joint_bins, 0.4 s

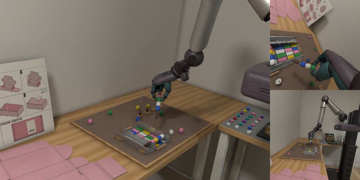R joints -6 54 0 118 -16 -31 -17, 503 79 149, 12 -17 -98, 82 57 0, 5, tips 16 33 124, 16 61 125, 7 45 63, -10 43 56, -22 42 51. Torso joints 882. Base. Camera -160 971 593, 63 -69 -35, -71 -69 9

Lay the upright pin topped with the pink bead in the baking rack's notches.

142 140 153 128 140 127 160 0 128 128 128 128 128 128 128 128 128 128 128 128 128 128 128 128 128 128 128
